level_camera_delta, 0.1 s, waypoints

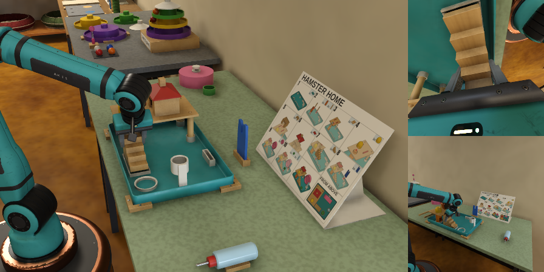R -226 660 1165, -14 91 40, -94 0 -33, 55. Base. Camera 739, 0 48 88, 100 0 0

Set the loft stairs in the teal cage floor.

R500502502500500500487 B499500500
